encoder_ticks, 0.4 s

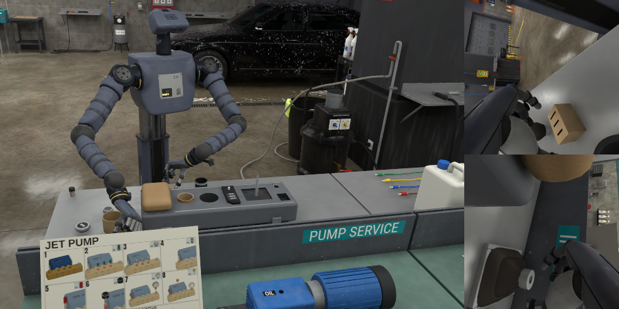R joints 37 46 -43 64 35 -25 -31, 686 -472 86, 43 -56 -71, 79 62 0, 30, tips 15 15 124, 15 78 126, 6 44 75, -10 40 66, -21 39 60. L joints 46 10 -77 81 95 -69 -127, 357 -133 66, 9 -58 -81, 99 17 -1, 52, tips 15 -1 125, 15 -93 126, 6 -44 75, -10 -40 66, -22 -39 59. Torso joints 791. Base. Camera 1794 -837 914, -74 54 -40, 57 82 4
2466,2573,1560,2778,2447,1760,1690,30,15,15,124,15,78,126,6,44,75,-10,40,66,-21,39,60,2571,2163,1174,2965,3132,1261,602,52,15,-1,125,15,-93,126,6,-44,75,-10,-40,66,-22,-39,59,791,0,0,2048

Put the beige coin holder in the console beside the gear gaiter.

2464,2549,1549,2728,2453,1806,1673,20,15,21,124,15,70,126,6,44,75,-10,40,67,-21,40,60,2571,2163,1174,2966,3132,1261,603,52,15,-1,125,15,-93,126,6,-44,75,-10,-40,67,-22,-39,60,791,0,0,2048
